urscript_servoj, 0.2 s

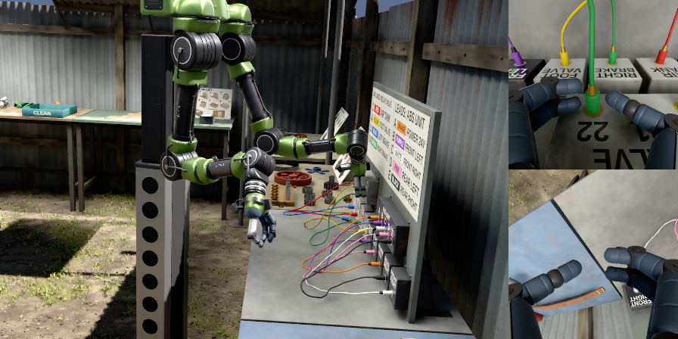R joints 26 -16 124 -34 -82 -104, 371 -419 193, 26 -4 -96, 17 99 1, 24, tips 0 -21 129, 12 20 131, -12 20 130. L joints -7 18 84 -42 -101 -83, 597 234 183, 14 1 -99, -10 99 0, 25, tips 0 22 130, 12 -20 131, -12 -20 131. Torso joints 821. Base. Camera 680 -1820 766, -23 94 -24, 97 25 5
servoj([0.4559, -0.2823, 2.1589, -0.5949, -1.4343, -1.8112]) # right
rq_move(207) # right
set_thumb([0.000, -0.021, 0.129]) # right
set_index([0.012, 0.020, 0.131]) # right
set_middle([-0.012, 0.020, 0.130]) # right
servoj([-0.1215, 0.3138, 1.4724, -0.7260, -1.7689, -1.4499]) # left
rq_move(204) # left
set_thumb([0.000, 0.022, 0.130]) # left
set_index([0.012, -0.020, 0.131]) # left
set_middle([-0.012, -0.020, 0.131]) # left
set_torso([0.821])
set_base([0.000, 0.000, 0.0000])

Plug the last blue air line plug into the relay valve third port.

rq_move(206) # right
servoj([-0.1261, 0.2964, 1.5105, -0.7294, -1.7870, -1.4600]) # left
rq_move(206) # left
set_index([0.012, -0.020, 0.130]) # left
set_middle([-0.012, -0.019, 0.131]) # left
